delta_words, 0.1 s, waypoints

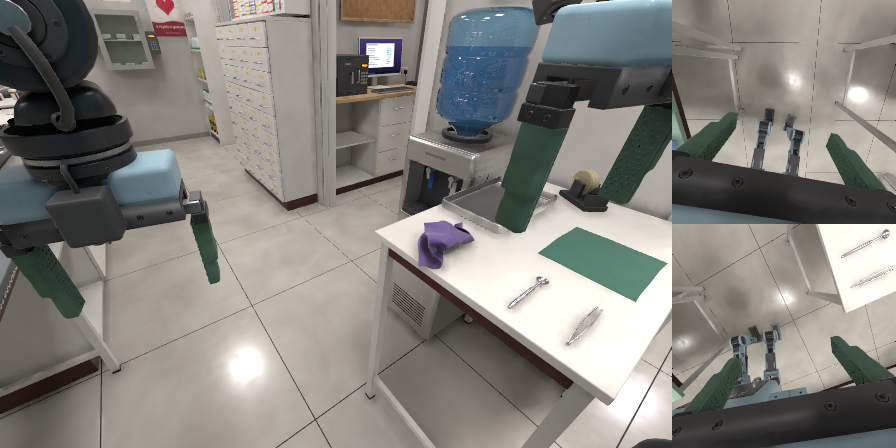R 184 103 201, 0 100 0, 93 0 37, 110. L -184 198 205, 0 100 0, 93 0 36, 110. Base. Head -21 32. Camera 1293, 0 53 85, 100 0 0

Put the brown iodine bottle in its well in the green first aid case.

R right 1 near 1 tipaway 0 L right 1 near 1 tipaway 0 B517500522
